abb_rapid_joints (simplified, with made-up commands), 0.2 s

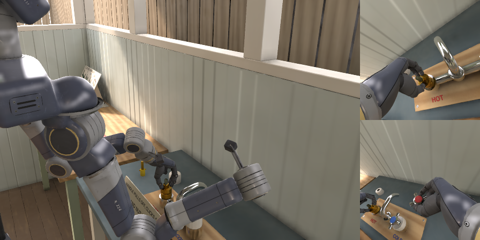R joints 53 30 -9 88 60 -97 -2, 480 -346 221, 8 71 -70, 99 -11 0, 13, tips 15 27 124, 16 64 125, 6 45 62, -10 43 55, -22 42 51. L joints -9 26 -43 89 -10 -83 48, 470 -48 98, 0 0 -100, -100 6 0, 23, tips 12 -29 123, 24 -66 124, 6 -68 124, -10 -43 56, -22 -41 51. Torso joints 710. Base. Camera -198 -841 740, 64 68 -35, 73 -68 0
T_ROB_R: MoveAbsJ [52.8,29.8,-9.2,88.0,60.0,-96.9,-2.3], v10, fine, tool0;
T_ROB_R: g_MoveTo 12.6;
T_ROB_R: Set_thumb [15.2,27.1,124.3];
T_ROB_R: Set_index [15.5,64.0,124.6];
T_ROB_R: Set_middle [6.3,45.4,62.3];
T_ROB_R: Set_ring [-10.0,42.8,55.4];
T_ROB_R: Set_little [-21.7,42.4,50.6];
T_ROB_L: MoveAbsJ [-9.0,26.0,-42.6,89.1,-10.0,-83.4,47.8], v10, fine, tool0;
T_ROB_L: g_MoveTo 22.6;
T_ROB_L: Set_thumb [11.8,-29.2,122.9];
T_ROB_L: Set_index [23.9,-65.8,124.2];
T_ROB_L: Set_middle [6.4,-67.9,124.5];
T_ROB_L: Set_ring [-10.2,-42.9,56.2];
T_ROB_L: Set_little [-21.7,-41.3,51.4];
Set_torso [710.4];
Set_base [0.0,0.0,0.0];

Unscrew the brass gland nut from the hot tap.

T_ROB_R: MoveAbsJ [52.7,30.0,-9.2,87.8,60.0,-96.9,-2.2], v10, fine, tool0;
T_ROB_R: g_MoveTo 0.2;
T_ROB_R: Set_thumb [20.3,64.7,108.8];
T_ROB_R: Set_index [23.1,25.5,102.8];
T_ROB_R: Set_middle [6.3,45.5,62.4];
T_ROB_R: Set_ring [-10.3,42.3,54.9];
T_ROB_R: Set_little [-21.2,42.4,50.9];
T_ROB_L: MoveAbsJ [-16.3,29.0,-40.4,83.6,-15.7,-91.5,65.4], v150, fine, tool0;
T_ROB_L: g_MoveTo 7.8;
T_ROB_L: Set_thumb [15.9,-32.2,122.4];
T_ROB_L: Set_index [22.9,-67.8,124.7];
T_ROB_L: Set_middle [6.4,-67.9,123.9];
T_ROB_L: Set_ring [-10.2,-41.4,59.2];
T_ROB_L: Set_little [-21.2,-39.8,53.4];
Set_base [0.1,-0.1,0.0];
